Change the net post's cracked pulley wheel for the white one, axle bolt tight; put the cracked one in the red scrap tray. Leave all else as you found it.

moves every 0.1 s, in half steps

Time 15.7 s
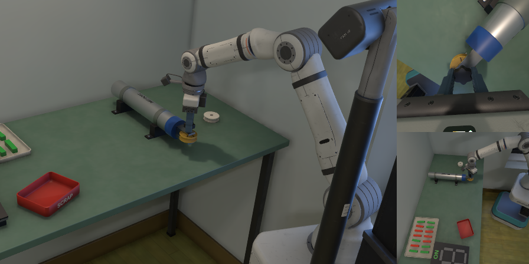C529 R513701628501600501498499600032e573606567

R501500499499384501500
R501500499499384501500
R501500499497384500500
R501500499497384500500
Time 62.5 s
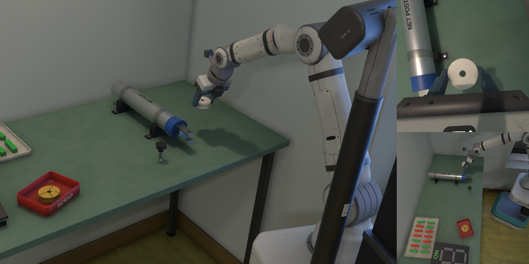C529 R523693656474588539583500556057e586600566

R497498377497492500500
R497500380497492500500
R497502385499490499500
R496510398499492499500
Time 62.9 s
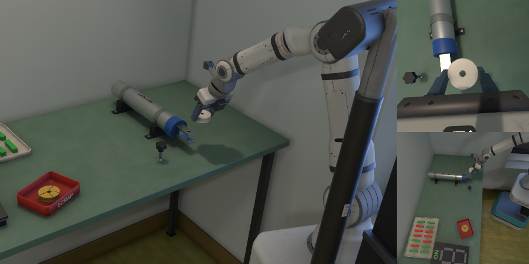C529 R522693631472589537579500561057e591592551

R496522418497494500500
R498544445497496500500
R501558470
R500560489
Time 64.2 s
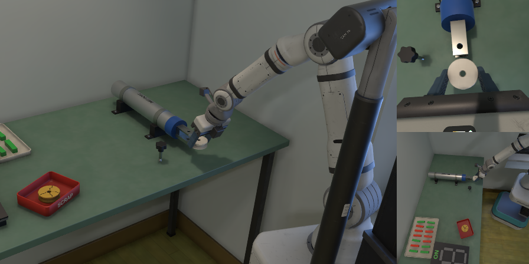C529 R521708619471589535577500563057e587594551

R497498503
R496500504
R494500506
R494500509
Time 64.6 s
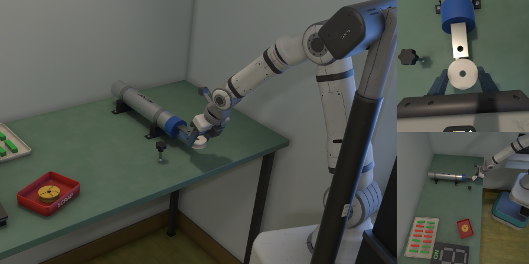C529 R520708620471589535577500563057e586594552

R494500509
R493498507
R493498507
R493498507
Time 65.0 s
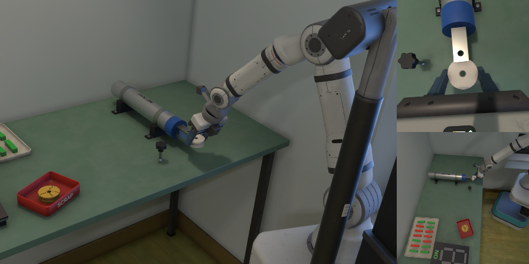C529 R519708621471589534577500563057e585595553

R494500509
R494500509
R493498507
R493498507
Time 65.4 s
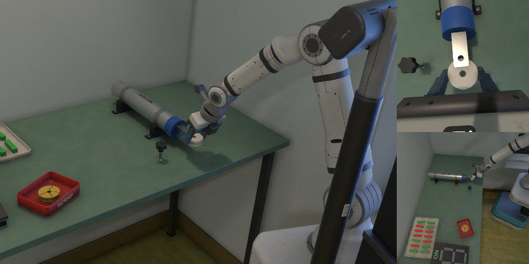C529 R517708623471589535577500563057e584595554

R493498507
R493500507
R493500507
R494500509
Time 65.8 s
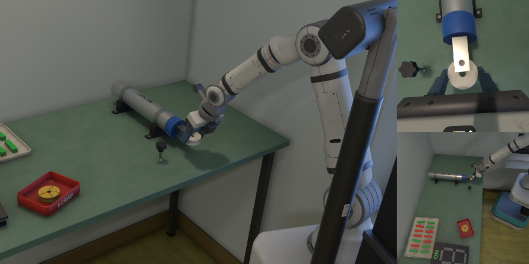C529 R516709625471589535577500563057e583596555

R494498509
R494498509
R493498507
R493500507
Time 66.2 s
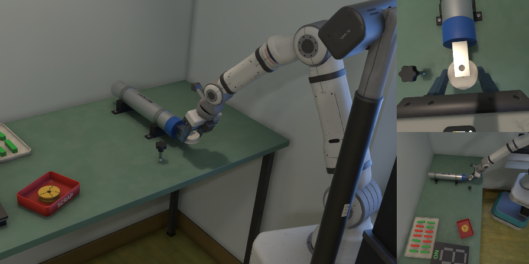C529 R515708627471589535577500563057e582597556

R493500507
R493500507
R494500509
R496500507
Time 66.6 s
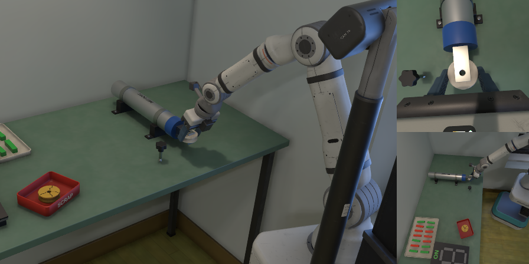C529 R513709628471589535577500563057e581598557

hold
R500498500
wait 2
R500500500500500500519
hold
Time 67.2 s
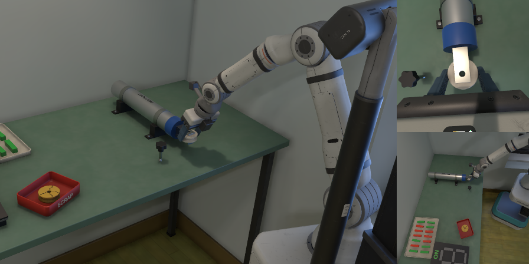C529 R513709629471589535577500563057e581598558

hold
hold
hold
hold
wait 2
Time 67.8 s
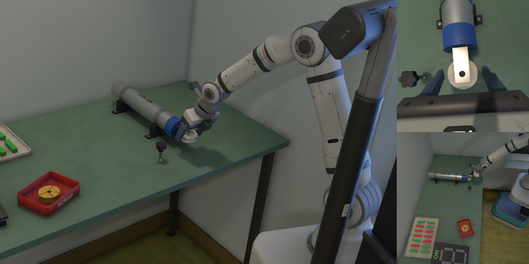C529 R513709629471589535577500563076e581598558

R503488494501498499500
R507476490500494497500
R510464487501482490500
R511458486501470482500
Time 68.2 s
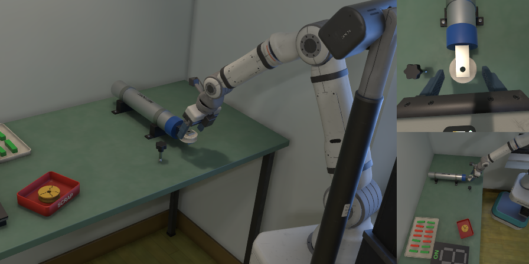C529 R515703627473590533571496570076e583596555

R504456484501452473500
R494460480500440469478
R480474478498434467500
R467488474497432469500
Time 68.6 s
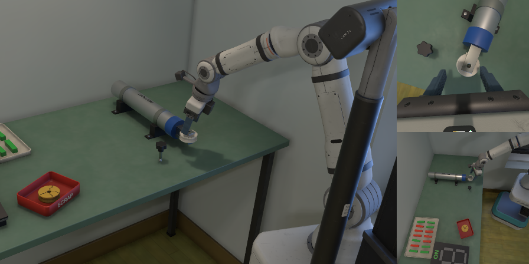C529 R513696623480595524540485591067e583596553

R457498469495432473500
R452504469494432475500
R449508469493432476500
R450508471491434480500
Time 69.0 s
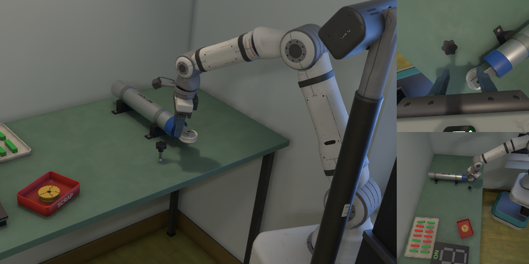C529 R502697616492599511482488598054e574600556

R456506474490440485500
R462504476490446487500
R469506481491456489500
R474504483493466493500
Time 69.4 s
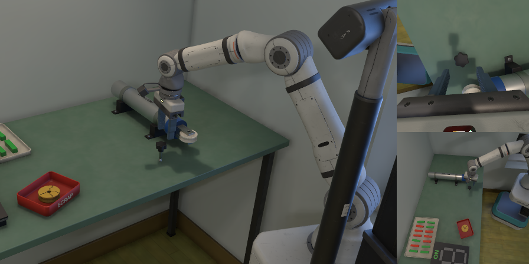C529 R495698611499600502448497585054e566606559

R483502489496478496500
R490500493497486497500
hold
hold
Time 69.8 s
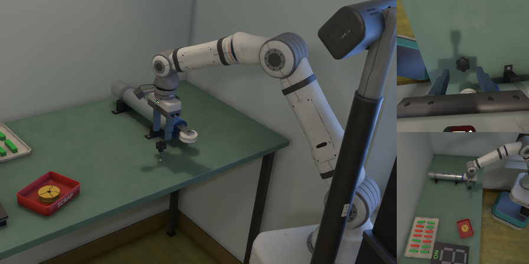C529 R493698610500600500440500580054e563608560

hold
R500508500
R500520500
R500534500
R500542500
